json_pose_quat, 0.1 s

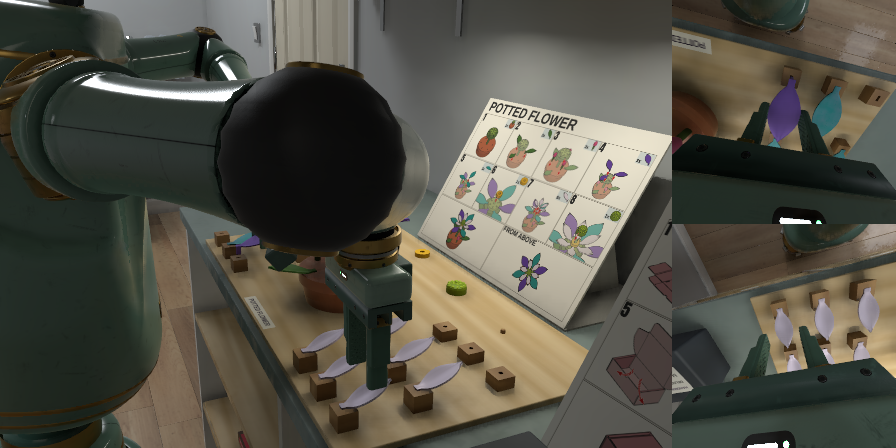R 338 -289 77, 1 0 -100, -1 100 0, 42. L 348 172 63, 1 0 -100, 0 100 0, 41. Base. Camera 97 -823 434, 34 88 -32, 93 -36 -1
{"right": {"position": [0.338, -0.289, 0.077], "rotation": [0.006, -0.006, 1.000, -0.002], "gripper": 0.042}, "left": {"position": [0.348, 0.172, 0.063], "rotation": [0.005, -0.002, 1.000, 0.002], "gripper": 0.041}, "base": [0.000, 0.000, 0.000]}

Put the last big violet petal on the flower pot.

{"left": {"position": [0.348, 0.168, 0.091], "rotation": [0.005, 0.055, 0.998, 0.002], "gripper": 0.033}}
